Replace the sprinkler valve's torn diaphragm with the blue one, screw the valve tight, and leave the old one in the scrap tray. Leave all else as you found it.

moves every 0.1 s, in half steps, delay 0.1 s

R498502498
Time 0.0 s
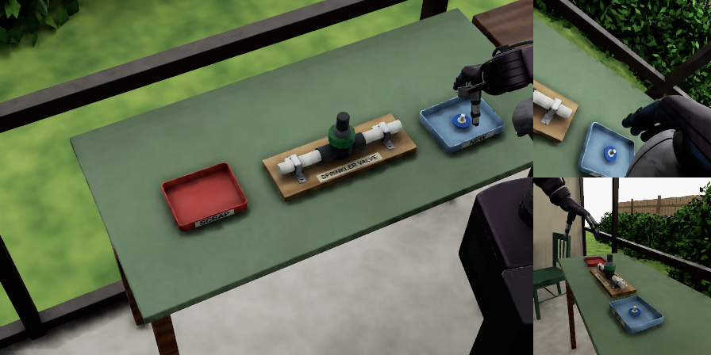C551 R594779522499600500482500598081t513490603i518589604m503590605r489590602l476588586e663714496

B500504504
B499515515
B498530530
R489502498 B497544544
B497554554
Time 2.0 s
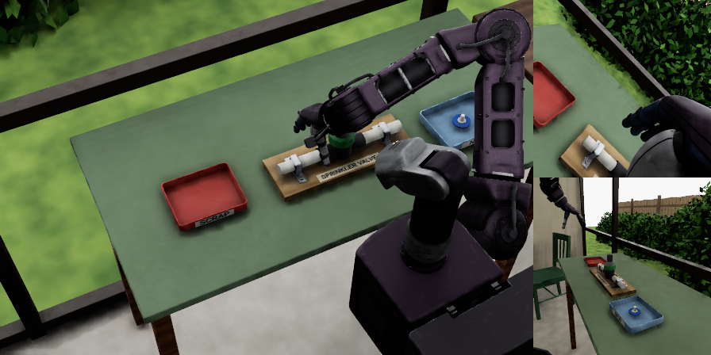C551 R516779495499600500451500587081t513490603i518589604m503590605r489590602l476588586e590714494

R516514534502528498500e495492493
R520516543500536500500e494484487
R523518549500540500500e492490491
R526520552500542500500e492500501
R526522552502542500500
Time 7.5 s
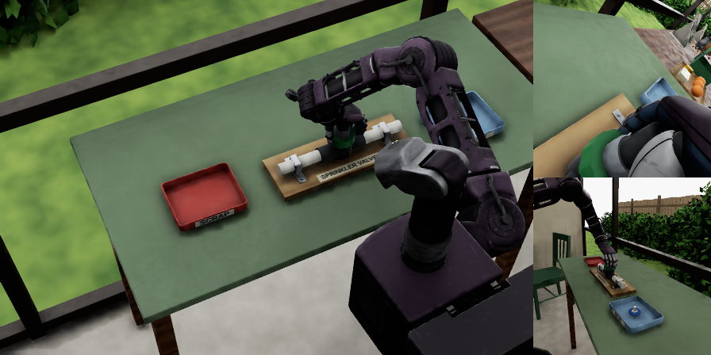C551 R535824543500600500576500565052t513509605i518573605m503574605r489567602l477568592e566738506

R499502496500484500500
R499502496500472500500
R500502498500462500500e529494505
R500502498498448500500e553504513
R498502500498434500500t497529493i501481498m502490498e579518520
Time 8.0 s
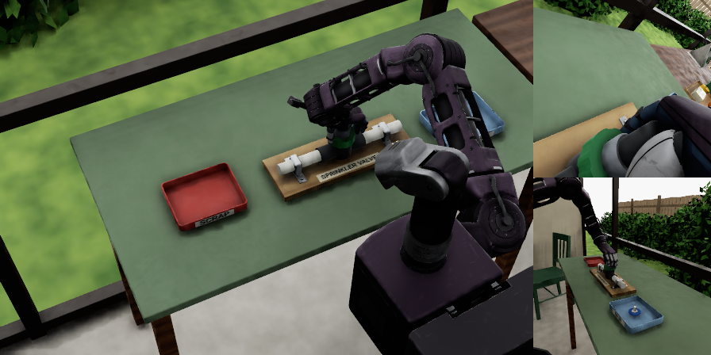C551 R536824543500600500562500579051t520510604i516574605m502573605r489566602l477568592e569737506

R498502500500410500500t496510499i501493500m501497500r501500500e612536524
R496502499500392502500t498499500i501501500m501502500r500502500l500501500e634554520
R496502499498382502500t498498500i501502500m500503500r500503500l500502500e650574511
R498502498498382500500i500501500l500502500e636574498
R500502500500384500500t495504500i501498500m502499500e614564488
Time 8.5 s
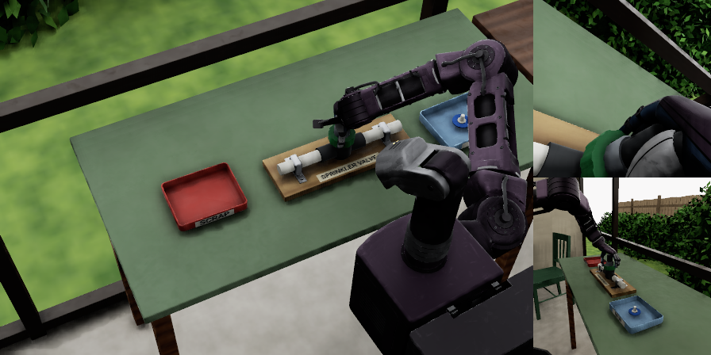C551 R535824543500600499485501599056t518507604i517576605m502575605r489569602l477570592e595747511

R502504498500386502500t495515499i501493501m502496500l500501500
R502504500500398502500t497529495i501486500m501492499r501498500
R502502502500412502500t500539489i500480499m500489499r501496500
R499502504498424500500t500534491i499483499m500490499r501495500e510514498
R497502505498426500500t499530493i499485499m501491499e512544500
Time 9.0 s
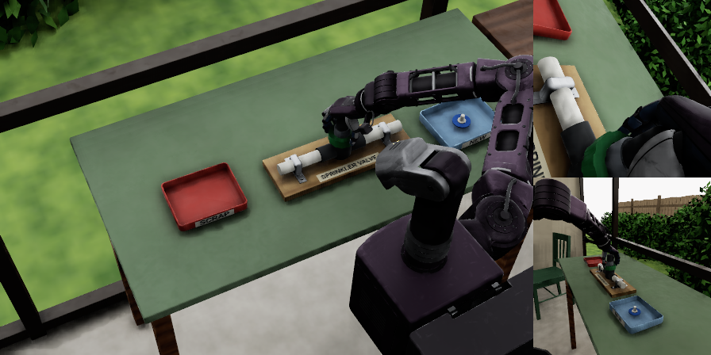C551 R536823542501600500415501553052t517510605i518573606m503574605r489569602l477571592e613754508

R496502503498422500500t497526495i499488499m501494499r500499500e507570503
R496502503498418502500t495519497i500492500m501496500r500501500
R496502503498406502500t494514498i500495500m500498500
R494502501498396500500t494510499i500496500m500498500
R494502499498404500500t498504500i500498500m500499500
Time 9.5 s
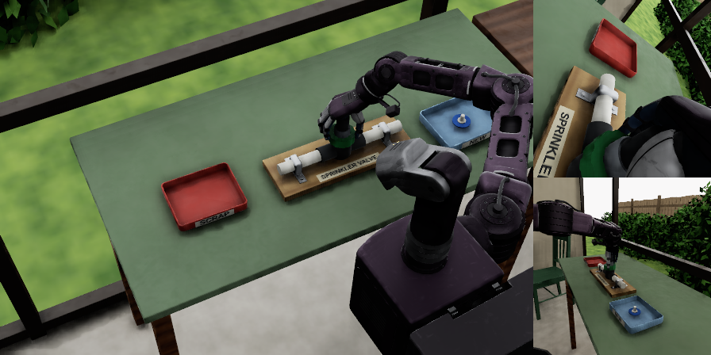C551 R536823543501600501401501485053t519509605i518574606m503575605r489569602l477571592e612767509

R492502499496428503500t500498500i499501500m500501500r500501500l500502500
R494502499498474500500t500497500i499504500m500504500r500504500
R493502497498518500500t498488499i499510500m500509500r500511500l500508498
R497502496500562498500t494485499i500511500m500510500r500512500l500510496
R499502496500592498500t493487499i501505500m500505500r500510500l500509497e570474481
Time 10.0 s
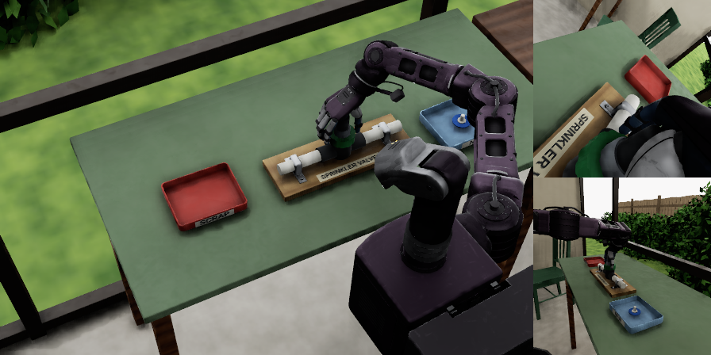C551 R535823543500600501409500458069t519500604i517582606m503581606r489576602l477577591e603771512

R500500498500600500500t495497500r500506500
R497500496500596502500
R497502496500588502500t499504501r500501500
R497502496500586502500
R497502496500584502500
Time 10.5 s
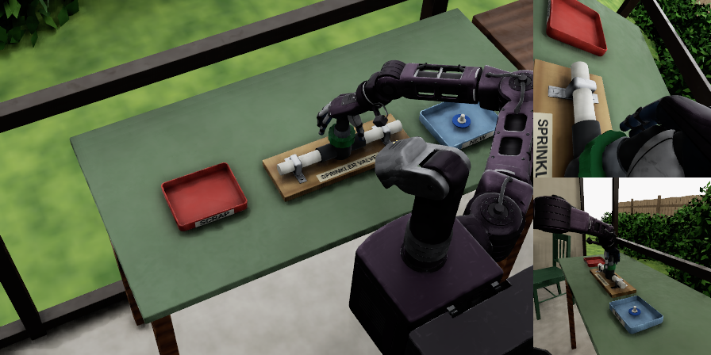C551 R535824543501600500404501528078t513494604i518584606m503584605r489584602l477584588e615764508

R498500498500590500500
R498500500500602500500
R498500502502612502500
R498500500502616502500e431494521
R496500499502614500500e409468523
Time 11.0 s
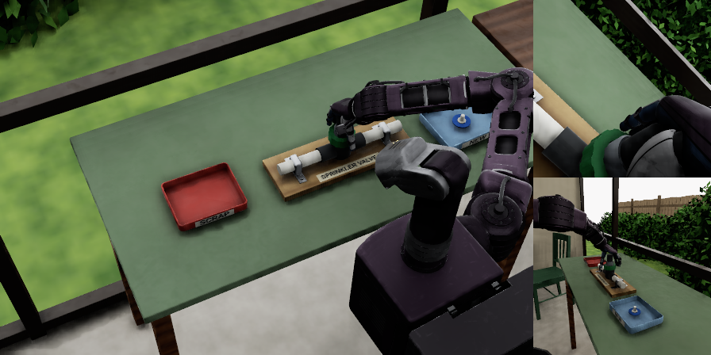C551 R535824543500600499462500593076t513495605i518584606m503584605r489584602l477584588e611763510

R498500498500614498500e383438517
R498502498500612498500e369420505
R502500500501616496500e358416491
R500496502501602496500t500511500i500489500m500489500r500488500l500493503e375434482
R500496500502582498500e401456479
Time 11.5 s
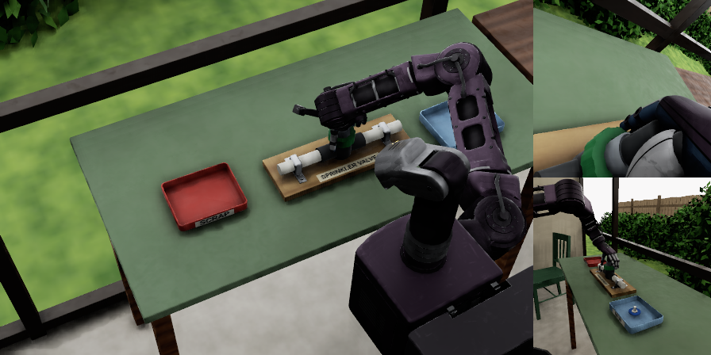C551 R535824543499600500553501585076t513495605i518583606m503583605r489584602l477583588e585749512

R500498500500548500500t500510499i500491499m500489499r500489500l500492503e440474484
R500500498500514498500t500509499i500504499m500492500r500490500l500491501
R499500496500478498500t500505500i499499500m500498500r500499500l500496501e499482494
R499500496500452500500t501520498i499489500m500495499
R500500498500428500500t501534493i499480499m500490498r500503500
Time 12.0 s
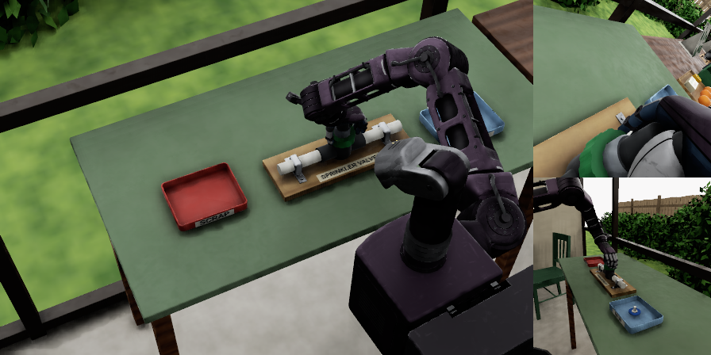C551 R535824543500600500568500574055t514507605i518576605m503575606r489569602l477572592e572742509

R500500498500410500500t501536492i499480499m501488498e581502510
R500502498500396500500t501536490i499477497m501484497r500497500l500497500e617534515
R500502498498392500500t501532492i500479498r500495500l500495500e637564514
R500502500500392500500t500526494i500482498m501487498e631574503
R500502500500394500500t500519497i500486499m501489499e612558492
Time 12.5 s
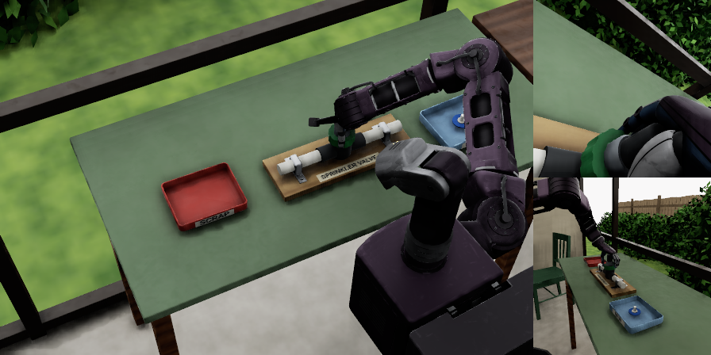C551 R535823542500600499494501600052t513509605i518574605m503574605r489569602l477569592e593746511

R500502500500394500500t499515498i500491499m501492499r500499500e587544486
R500502498498396500500t499511499i500494500m501493500
R500502498498400502500t499507500i500497500m501495500
R498502498500412502500t500505500
R498502500500422502500t500507500e512520498
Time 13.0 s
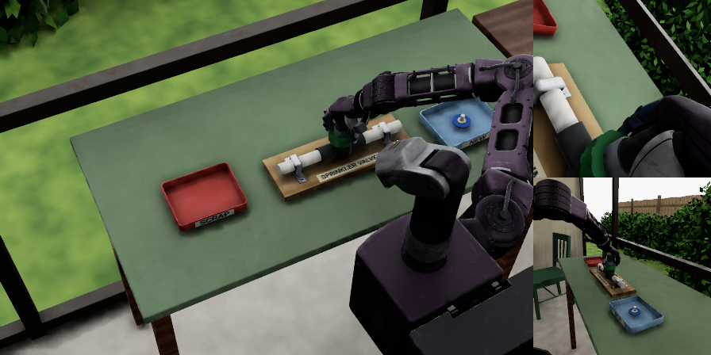C551 R535823543501600499425501566054t512507605i518573605m503573605r489568602l477568592e612754509

R498502500500422500500t501515499i499494500m501493499r500498500e509554503
R498502498500416500500t501525497i499490500m501492499r501497499e501574506
R498502498500410500500t501531494i499487499m501491498r501496499
R498502498500402500500t500530495
R495502497500400500500t499520498i500491500m500494499r500498500
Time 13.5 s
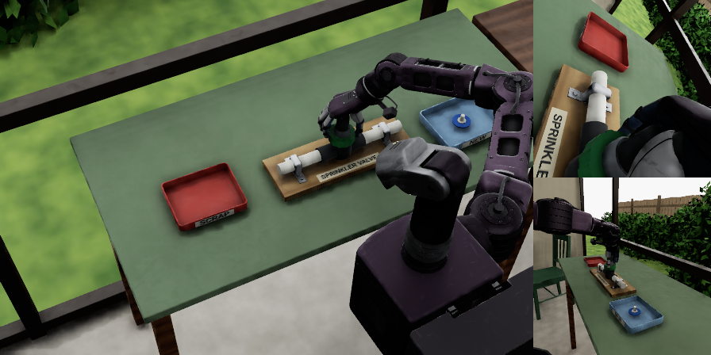C551 R536823543500600500400500495053t514507605i518572605m503572605r490566602l477568592e613765509

R495500497498414500500t499505500i500497500m500498500r500499500
R495500497498438500500t499498500i500501500m500501500r500502500l500501500
R495502497500466500500t499497500i500504500m500504500r500504500l500504500
Rt499496500i500506500m500506500r500508500l500507500
Rt498496500m500506500r500512500l500508499
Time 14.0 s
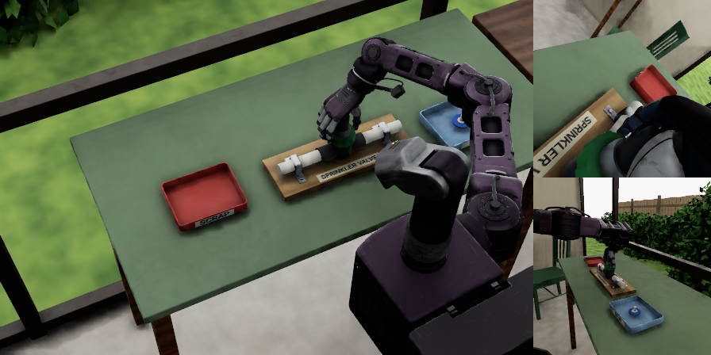C551 R535823543499600500417499445060t515502605i518575605m503574605r490568602l477571592e600771512

R499502496500498498500t497497500l501506499
Rt498499500l500505498
R500500498t499499500i500502500m500502500r500503500l500504498
R500500500500512500500t500498500i500503500m500503500r500503500l499505498
R500502500500532500500
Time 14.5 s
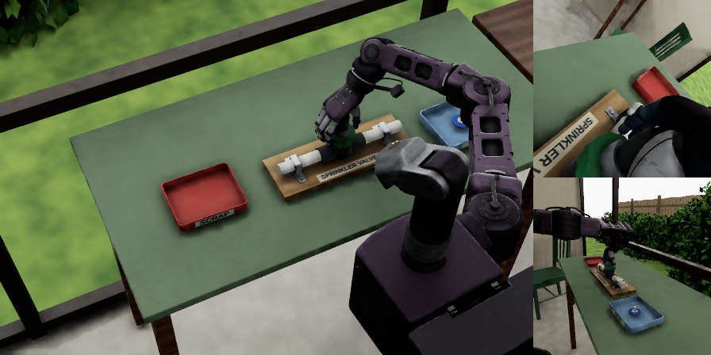C551 R535823543500600500417500444068t512499605i518579605m503580605r490580602l477578591e599771512

R500502498502560498500e555482488
R500502498502588498500l500502499
R500500498502600500500
R500500498500596502500
R498500498500588502500e525448489
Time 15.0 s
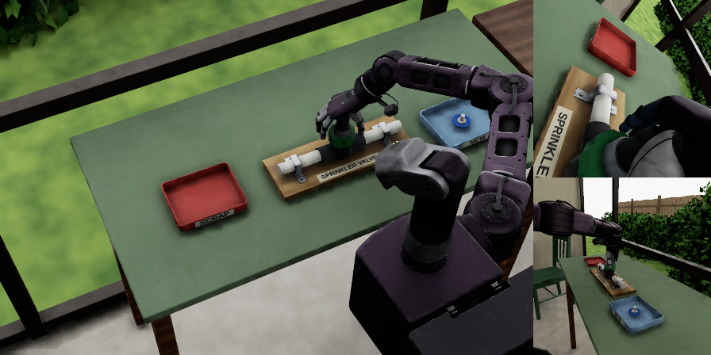C551 R536823543501600500400501503072t513497605i518581605m503582605r490582602l477581589e611767510

R497502496500582502500e511454494
R499500496500582502500e504478497
R499502496500584500500
R498500500502596500500
R496500501502606500500
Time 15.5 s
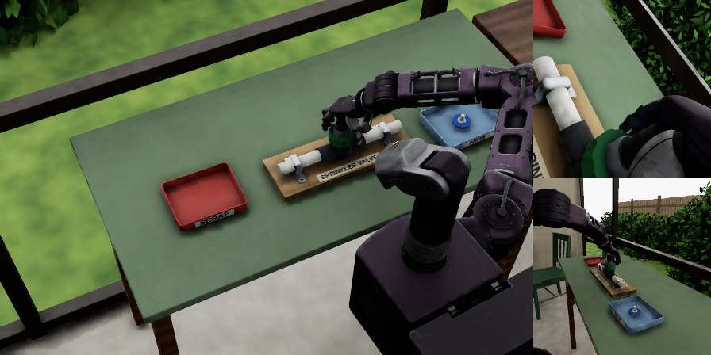C551 R536823542501600499421501561072t513497605i518581605m503582605r490582602l477581589e615760508

R496498503502614502500
R496500501502614500500e416482521
R498502498502614500500e389446518
R498500500502614498500e374426509
R500500500502616498500e367428498
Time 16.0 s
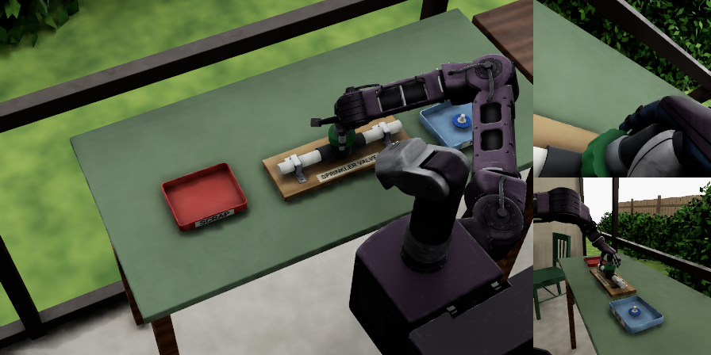C551 R535823543499600499500501600072t513497605i518581605m503582605r490582602l477581589e600757512

R500498500502610498500t500507500i500493500m500493500r500493500l500494502e369436485
R500498500502590498500t500511500i500488500m500488500r500488500l500488502e393454481
R500496498500562498500t500511500i500489500m500488500r500488500l500488502e426472483
R500500498500526498500t500510500i500498500m500489500r500490500l500496500e461484489
R499500496500494498500t500506500i499496500m500498500r500497500e488482492
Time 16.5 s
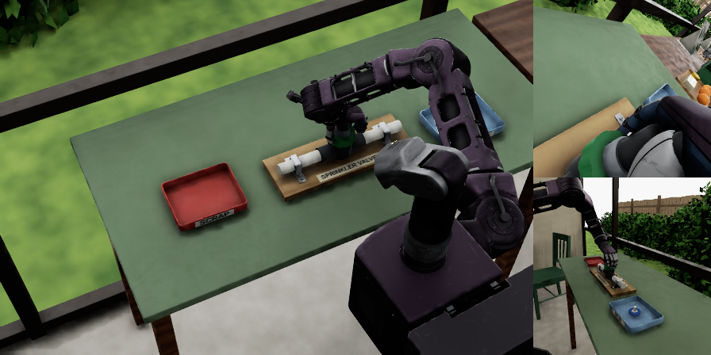C551 R535823543500600500574500567055t513505605i518573605m503573606r490570602l477568592e574744509

R499500496500462500500t501522498i499488500m500495499e513478496
R499500496498438500500t502537492i499480498m501491498r500501500
R500500498498416500500t501539490i499478497m501488498e568492506
R500502498498402498500t501538489i499476496m501486497r500498500l500498500e602524514
R500502498500394500500t501535490i499477496r500497500e631552515
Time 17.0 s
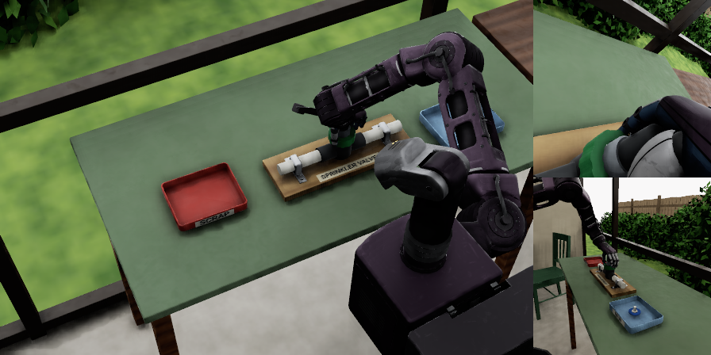C551 R535823543500600500537500593052t514509605i518573606m503574605r489569602l477570592e578740509

R500502498500392502500t500529493i499481497m501489498r500495499e636572508
R500502500500394502500t499521497i500486499m501491499r500497500e621568496
R500500500500394500500t499515498i500489499m501493499e597554488
R500500498500396500500t499511499i500492500m501495500
R500502498498400500500t498507500i499495500m501496500r501499500
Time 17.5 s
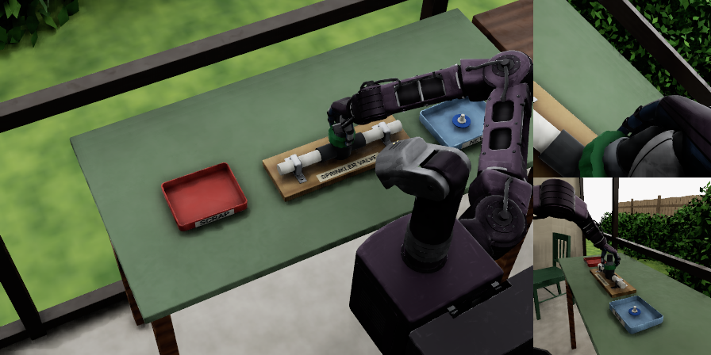C551 R535823543501600500450500587053t513507605i518572605m503573605r489567602l477568592e607753510

R500502498498410500500t498505500i499496500m500497500
R500502500500418500500t499509500i500494500m500496500e512514498
R500502500500424500500t500516499i500491500m500494499e514540499
R498502500498420502500t501526496i500486499m501492499r500497500e509566503
R498502500498414502500t501530495i499485499m501491499e493572507
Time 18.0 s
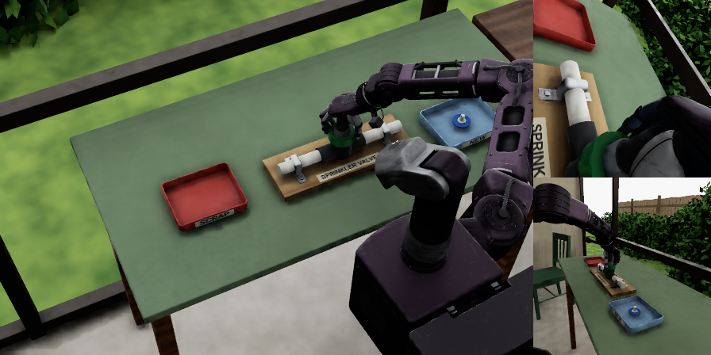C551 R535823543501600500405501532054t513506605i518572605m503572605r490567602l477568592e613757508

R498502500498406500500l500499500
R498502498500398500500t500525496i499487499m500492499r500497499
R496500499500406500500t499512500i500493500m500496500r500499500
R496500499500424500500t499500500i500499500m501500500r500501500l500501500
R495500497500464500500t499498500i500502500m500502500r500503500l500503500
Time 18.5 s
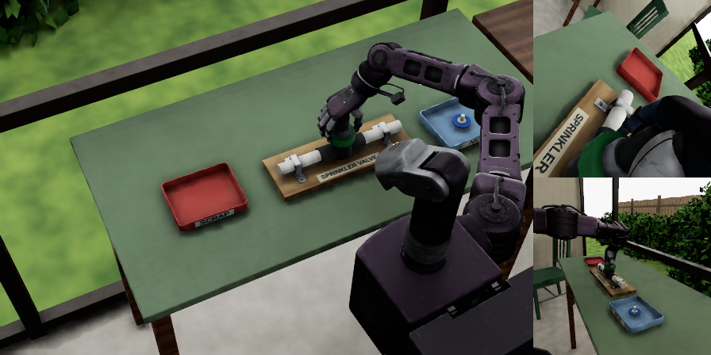C551 R536823543500600500407500463053t514506605i518572605m503572605r489566602l477567592e605769511

R497502496500510500500t499497500i500504500m500505500r500505500
R500502498500554498500t498493500i500510500m500509500r500515500l500510498e541484493
R500502500500588498500t498493500l500510498
R500502498500600498500t499495500i499505500
R499502496500598500500t500499500l500503499
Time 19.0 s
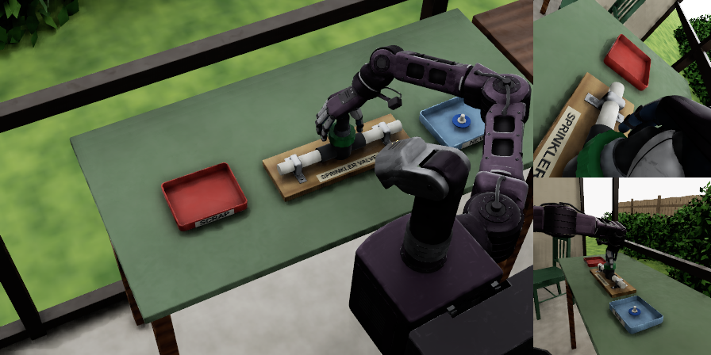C551 R535823543501600500401501486072t513496605i519581605m504581606r489580602l477579590e608768511

R500500498502590500500l500503499e528458489
R498500498502586502500
R497500496500584502500
R497502496500588502500
R498502500500600500500
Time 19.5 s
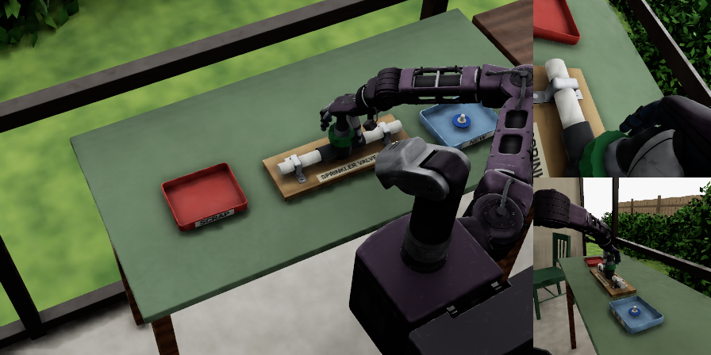C551 R536823543501600499418501557073t513497605i518582606m504581605r489582602l477582589e615760508

R498500500502608500500
R498500500502616500500
R496500501502616500500e414478522
R496502499502616500500e391446518
R498500500502614498500e373422507
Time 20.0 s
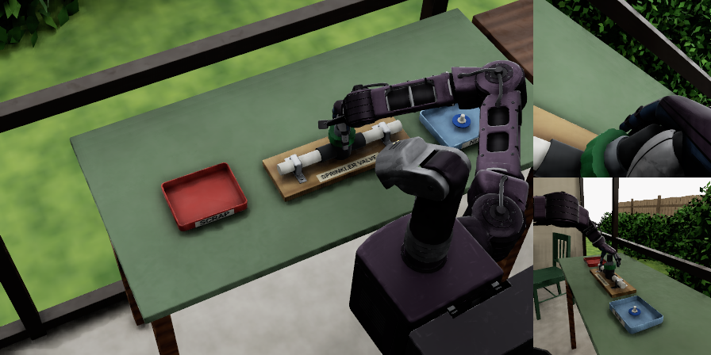C551 R535823543499600499495501600073t513497605i518582606m504581605r489582602l477582589e604760511

R500500500502614498500e367422494
R502496500502606498500t500508500i500491500m500491500r500491500l500493503e371432483
R500496500502586498500t500511500i500489500m500489500r500488500l500489503e397454480
R500498498500560498500i500490500m500489500r500488500l500489502e430472482
R500500498500530498500t500509500i500503500m500499500r500495500
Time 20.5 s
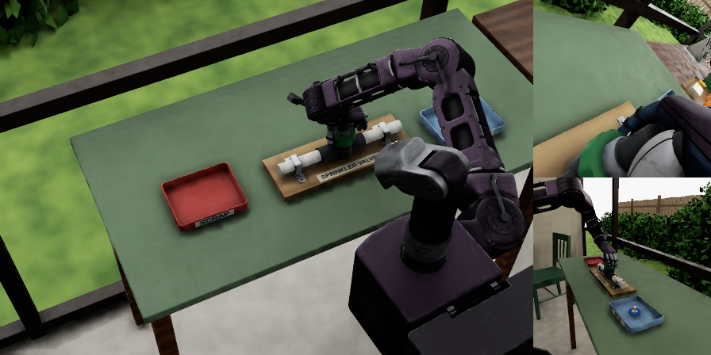C551 R535823543499600501571500570057t513505605i518574606m504574606r489572602l477573592e576744510

Rt500502500i500499500m500499500l500499500
Rt501518499i499490500m500495499l500501500
Rt502532494i499481498m500489498
Rt503539490i499478497m500487497
R500500498498494500500
R500500498498484500500t503538489i499477496m500485497r500497500l500498500e504488497
